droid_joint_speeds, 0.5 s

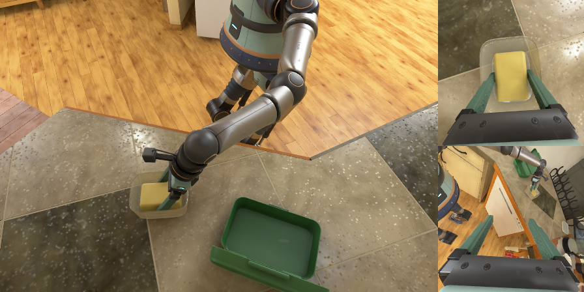R joints 95 36 -43 96 -65 90 -43, 400 -57 333, 7 76 -65, 88 26 40, 80. L joints 78 52 -61 41 -93 74 -38, 613 502 28, 44 -18 -88, -37 -93 0, 69. Torso joints 312. Camera 629 851 677, -27 -53 -81, -90 44 1

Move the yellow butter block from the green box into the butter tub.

[0.00, 0.00, 0.00, 0.00, 0.00, 0.00, 0.00, 0.00, 0.18, -0.01, -0.01, -0.01, -0.05, 0.16, 0.04, 0.14, 0.000]
